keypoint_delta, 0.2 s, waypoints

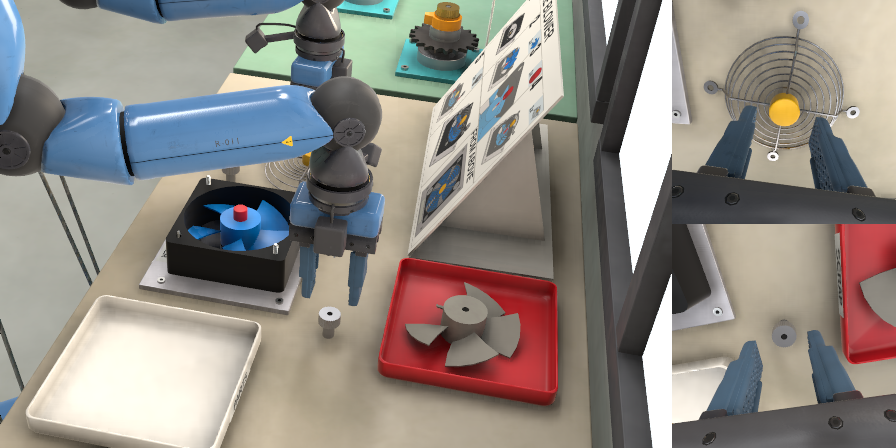R 38 673 819, 1 100 0, 98 -1 -20, 43. L 11 672 1174, 0 100 0, 29 0 96, 50. Base. Camera 746, 4 58 81, 100 -6 0

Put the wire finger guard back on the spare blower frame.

R499501500500500479501500523 L500512500 B500500500
